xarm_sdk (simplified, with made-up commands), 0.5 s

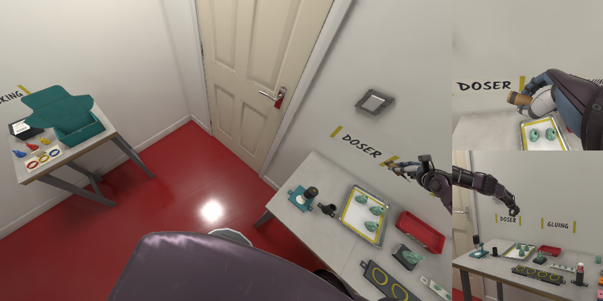R 564 -523 265, 45 31 -84, 57 -82 0, 18, tips 12 22 104, 19 52 105, 6 53 105, -8 35 47, -18 35 43. Base. Camera 118 18 785, 52 17 -84, 30 -95 0
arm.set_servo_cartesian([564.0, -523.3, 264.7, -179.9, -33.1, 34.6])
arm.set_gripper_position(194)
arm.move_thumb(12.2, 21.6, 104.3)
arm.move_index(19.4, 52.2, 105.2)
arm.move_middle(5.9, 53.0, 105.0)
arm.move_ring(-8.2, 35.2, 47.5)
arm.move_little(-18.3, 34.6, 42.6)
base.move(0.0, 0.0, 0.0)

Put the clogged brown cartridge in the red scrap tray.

arm.set_servo_cartesian([563.5, -523.2, 264.6, -179.9, -33.1, 34.6])
arm.set_gripper_position(41)
arm.move_thumb(13.7, 37.0, 100.4)
arm.move_index(19.0, 44.6, 103.3)
arm.move_middle(5.4, 45.4, 102.1)
arm.move_ring(-8.3, 34.9, 47.8)
arm.move_little(-18.0, 34.6, 42.5)
base.move(-35.2, -49.6, 2.0)
